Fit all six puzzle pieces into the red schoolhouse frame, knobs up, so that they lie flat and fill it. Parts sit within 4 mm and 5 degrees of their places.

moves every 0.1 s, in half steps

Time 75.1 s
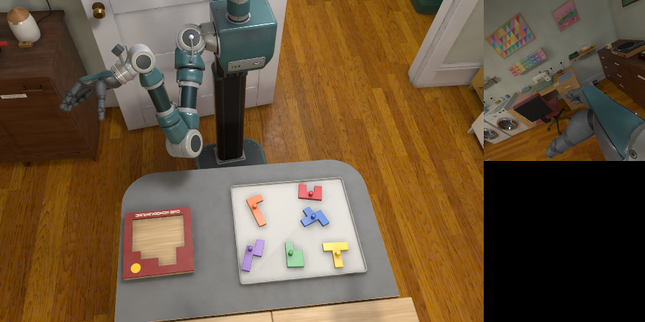C558 R393719427470541414405500532096t515488623i521606624m504606625r487607622l472604602e458775441

R503498503
Rm500498500
Ri498500500m500481499r500489501l500498501
Ri496500500m500456485r500458494l502476507
Ri495500500m502446462r502437467l506446496
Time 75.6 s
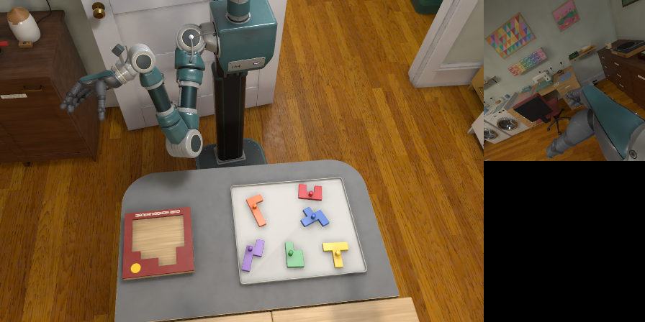C558 R393719427470541414405500532091t515488623i519605624m504582622r487588622l472596606e458775441

Rm502461457r503452448l507440467
Ri498500500m502484471l504464455
Rl501491467
Rm500499494l500501486
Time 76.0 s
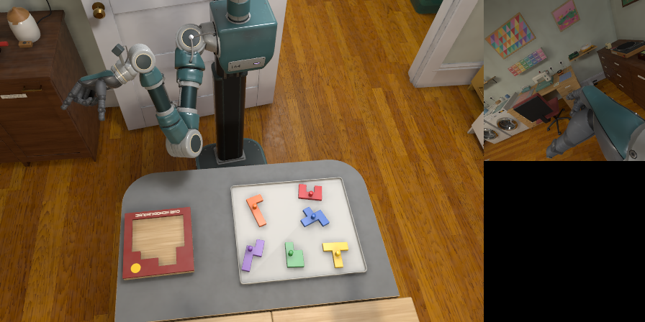C558 R393719427470541414405500532071t515488623i515605624m506543579r490540571l478538565e458775441

Rm500500495r500500495l501500495
Rl501501497 B503504500
Rr500500498 B512512500
Rr500500499 B524524500
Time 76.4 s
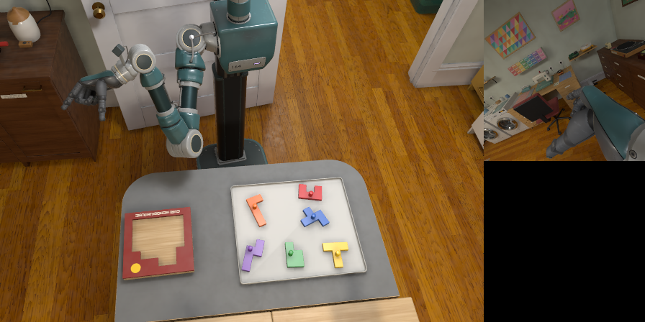C558 R394719427471541414405500532072t515488623i515606624m506543574r490540567l479539560e461775440

B534533500
B538538500
B537538500
B531532500
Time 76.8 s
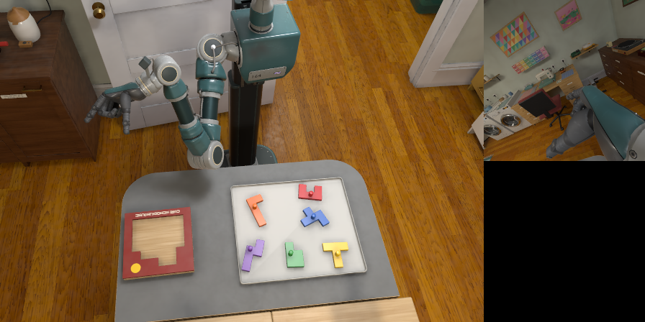C558 R412719416470541414405499532072t515488623i515606624m506543574r490540566l479539560e479775428

B522522500
B510509500
hold
hold
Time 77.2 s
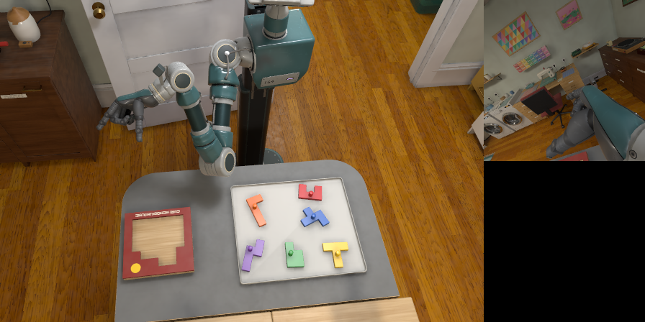C558 R420719410470541414405500532072t515488623i515606624m506543574r490540566l479539560e485774424

hold
hold
R510498497
hold
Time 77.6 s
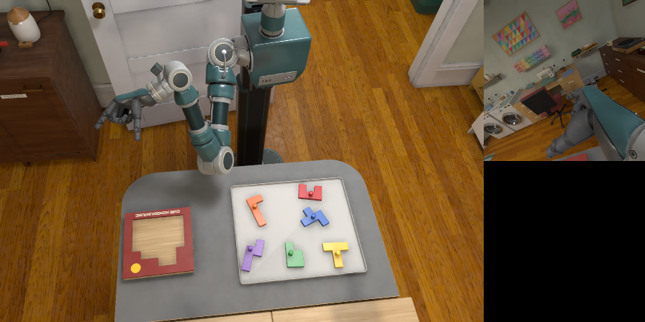C558 R420719410470541414405500532072t515488623i515606624m506543574r490540566l479539560e485775424

hold
hold
hold
hold
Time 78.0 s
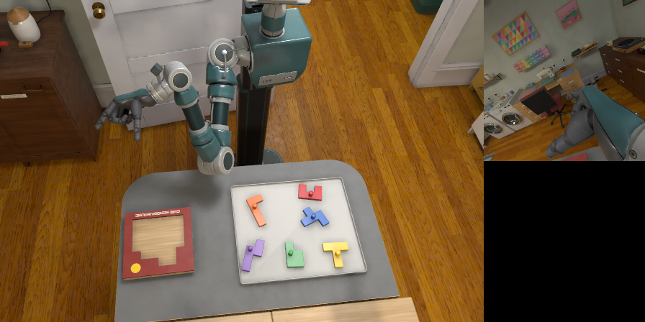C558 R420719410470541414405500532072t515488623i515606624m506543574r490540566l479539560e485775424

R516488489500498506500t500505501i500496501
R529478471501494512500t500510502i500490502
R544470450503492518500t500512501i500488501
R552464433504490522500t500512500i500487500
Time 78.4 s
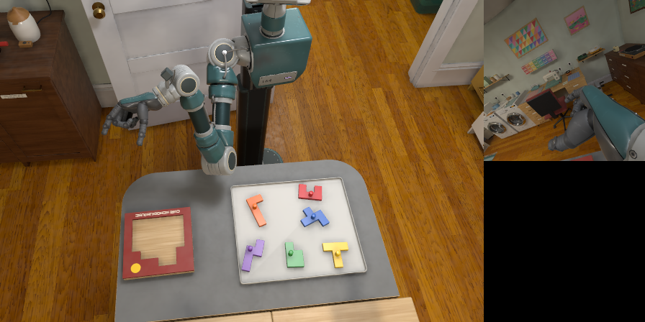C558 R426715402470540413405490528054t515499625i515593626m506543574r490540566l479539560e488776425

R559462421505488524500t500510500i500489500e507514509
R562462418505486526500t500511500i500488500e476516511
R564464418506486527500t500512500i500488500e472514510
R564466418506484529500t500510500i500494500e489508505
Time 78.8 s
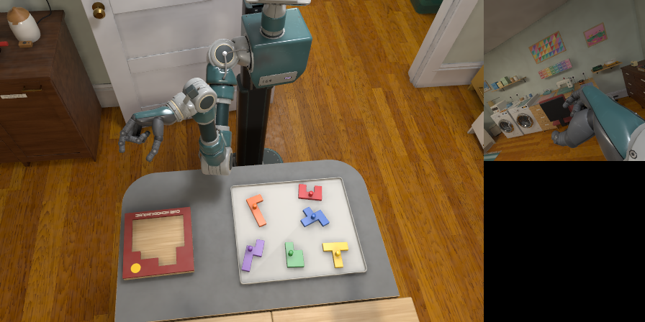C558 R439707384471539412406471518032t515514625i515578625m506543574r490540566l479539560e486778426

R568468416504484530500t500508500i500495500e499504502
R567470415502482531500t500507499i500489499m500500499r500500499l500500499
R565472413503482532500t500499500i500498500m500500501r500501500l500499500
R561474414503482534500t500503499i500496499m500500501l500499500
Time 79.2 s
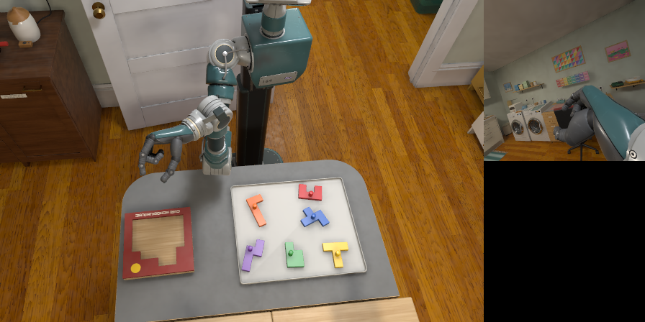C558 R453701364474535410414449505024t515519624i515572625m506543574r490540566l479539559e486778426

R560480417502480535500t500499500i500504500l500500501
R557484422502480535500e492502502
R554490427501478533500e487502504
R553494429499478534500r500499500e476502503
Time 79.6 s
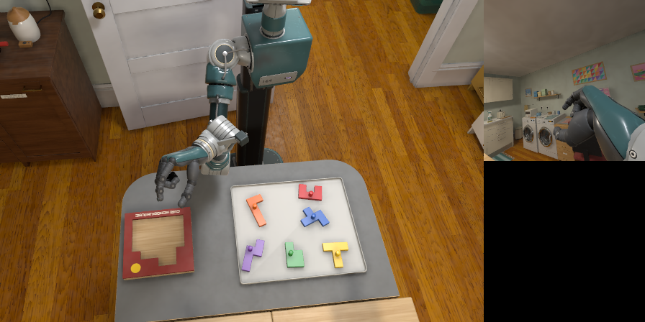C558 R466699347479531407429430492025t515519624i516574625m506543575r490541566l479539560e485777426

R550502434499476534500e466504505
R548508441501476533500e462504506
R547514447500474531500e461502509
R547520453500474531500e458504512
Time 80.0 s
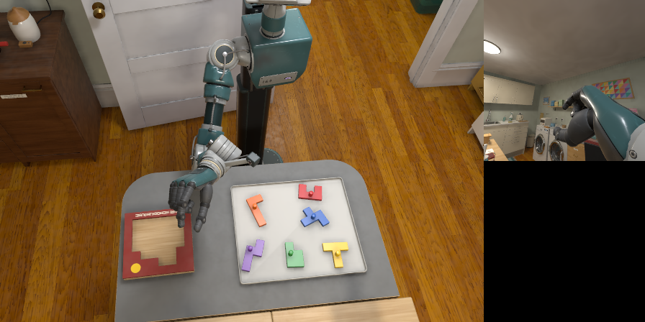C558 R475701335488528405447417482025t515519624i515575625m506543575r490540566l479539560e478778427

R549526459500474529500e454504513
R548532466502472529500e452502514
R548538472504470528500e449500517
R548542478504470528500e445496518
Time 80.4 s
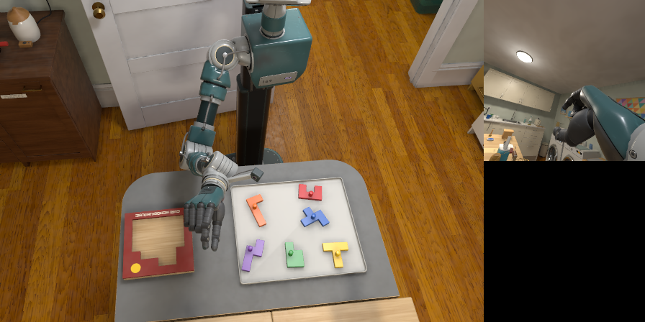C558 R486708326501529404470409473025t515519624i515575625m506543575r490540566l479539560e468778429

R550548486506470527500e440490517
R551556490508472527500e438486517
R551560498511472526500e438480515
R551562504514472527500
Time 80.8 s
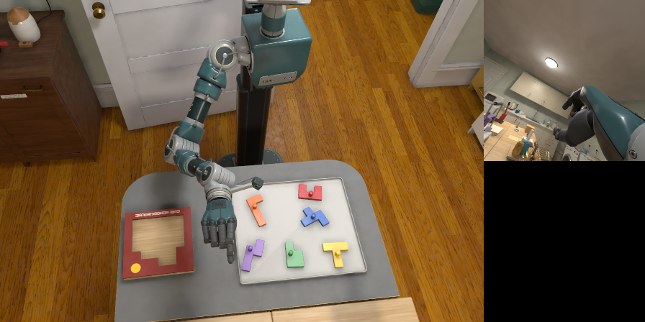C558 R498721324515537408498407462025t515519624i515575625m506543575r490540566l479539560e456776433

R549566511516472527500
R550568515518474526500
R549570519520476526500
R550572523522478527500
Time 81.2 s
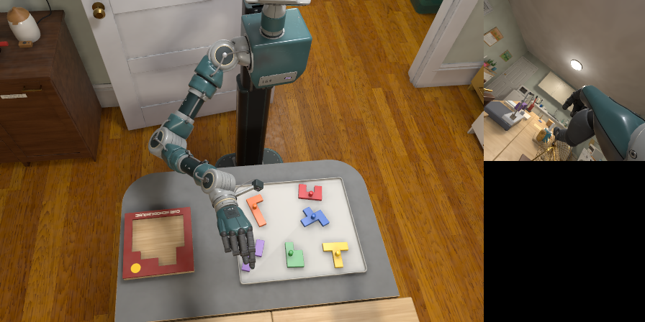C558 R509737327523552418522415453025t515519624i515575625m506543575r490540566l479539560e446769435

R549572528524482526500
R550572532525484528500
R553572535525486528500
R553572535527486528500e498470486
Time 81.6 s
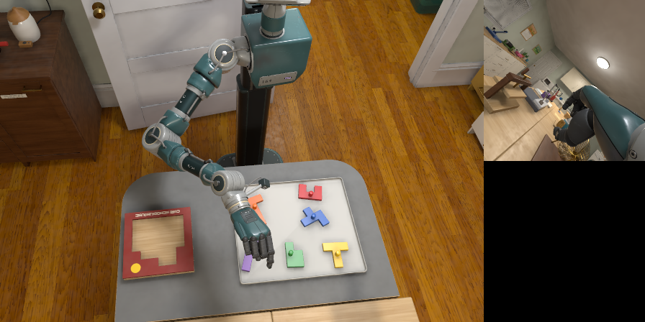C558 R518751332519567429542429444025t515519624i515575625m506543575r490540566l479539560e442763434

R552574537527488528500e508476483
R553572539527492528500e519486480
R556574544527494530500
R559574546525494530500
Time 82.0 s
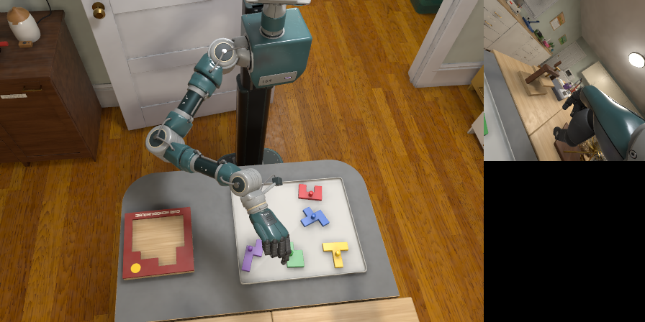C558 R530770342506584447560454434025t515519624i515575625m506543575r490540566l479539560e446760430

R559576546525496530500
R557574546525498530500
R555570547525500528500
R548566547522500527500
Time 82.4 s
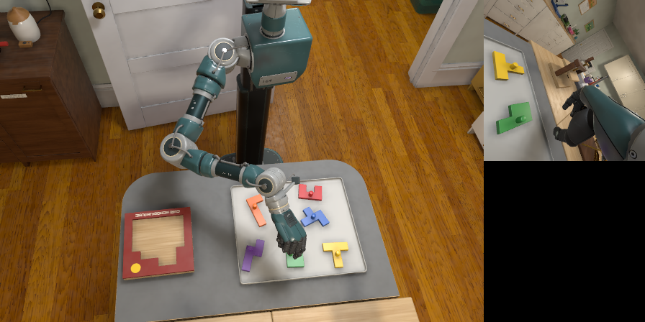C558 R540785351490591461567477430025t515519624i515575625m506543575r490540566l479539560e457762425

R538552539517502522500
R527538530513502517500
R515520517
R506506507
